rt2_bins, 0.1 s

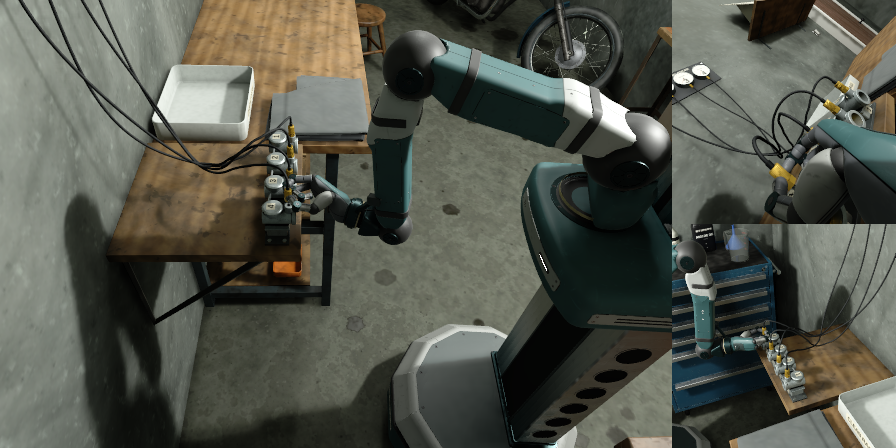R 598 -101 106, 91 39 12, 39 -92 5, 2, tips 19 34 106, 18 57 108, 7 46 61. Base. Camera 492 563 771, -1 -67 -74, -100 -4 4

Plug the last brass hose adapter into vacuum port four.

0 128 128 126 129 128 128 255 128 128 128 128 128 128 128 128 128 128 128 128
